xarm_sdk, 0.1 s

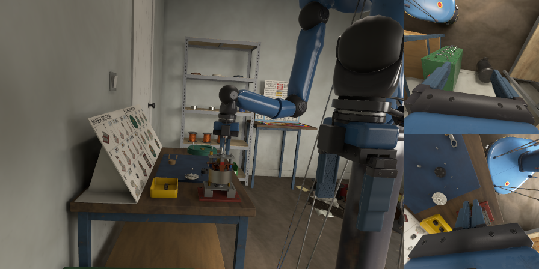R 422 -98 122, 0 -1 -100, -97 23 0, 9. L 345 510 201, 0 0 -100, 0 100 0, 94. Base. Camera 589 848 350, -8 -98 -16, -100 7 6
right.set_servo_cartesian([422.2, -98.3, 122.4, -179.8, -0.3, -103.1])
right.set_gripper_position(81)
left.set_servo_cartesian([345.4, 510.3, 201.1, 179.9, 0.0, 180.0])
left.set_gripper_position(850)
base.move(0.0, 0.0, 0.0)

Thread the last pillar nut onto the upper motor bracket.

right.set_servo_cartesian([422.1, -74.5, 139.6, -179.9, 0.0, -77.7])
right.set_gripper_position(0)
left.set_servo_cartesian([345.5, 510.4, 201.0, 179.9, 0.0, 180.0])
base.move(0.0, -0.1, 0.0)
